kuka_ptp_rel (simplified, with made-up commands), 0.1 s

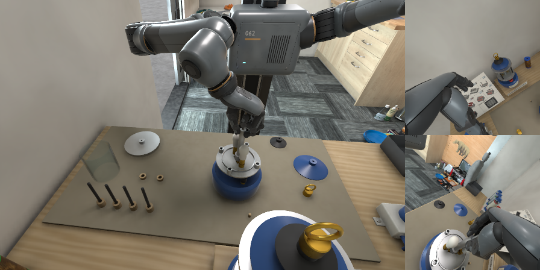R joints 73 66 -54 102 119 -74 -43, 548 -110 227, 1 -1 -100, -6 100 -1, 6, tips 17 35 123, 25 58 124, 6 57 124, -14 43 56. L joints 108 57 -57 66 -99 97 -148, 608 120 501, -1 0 -100, -100 0 1, 96, tips 17 13 122, 29 -106 123, 6 -107 125, -18 -107 121. Torso joints 653. Base. Camera 952 -176 562, -75 -7 -66, -8 100 -2

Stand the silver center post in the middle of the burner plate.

R: PTP_REL {A1 -0.21, A2 1.64, A3 -0.62, A4 2.61, A5 -2.79, A6 2.85, A7 6.31}
R: GRIP(0.0)
